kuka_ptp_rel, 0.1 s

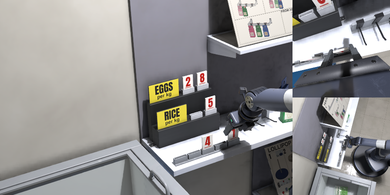R joints 37 -2 111 -1 34 1, 376 -242 65, 47 -37 -80, -61 -79 0, 52. Torso joints 327. Base. Camera -35 1196 914, 42 -80 -43, -90 -44 -7

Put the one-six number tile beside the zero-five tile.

; hold
